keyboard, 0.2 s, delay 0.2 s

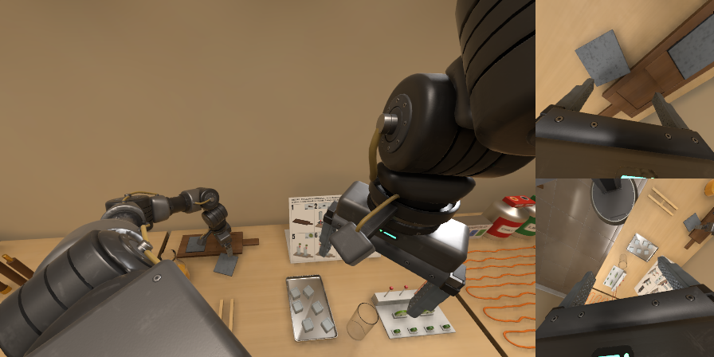R 133 269 145, 0 100 0, -75 0 66, 110. L -195 771 544, 1 100 8, -62 -6 78, 102. Base. Head 41 37. Camera 856, 0 60 80, 100 0 0

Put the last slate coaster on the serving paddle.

L> d2 f6 s18 i1 q11 l2
